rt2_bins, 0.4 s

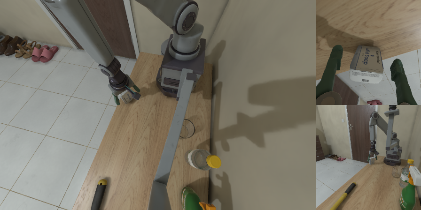R 217 190 500, 6 -9 -99, 64 77 -3, 100. Camera 14 402 953, 9 -40 -91, -97 -23 0

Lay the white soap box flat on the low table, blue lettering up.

0 132 126 117 99 85 156 0
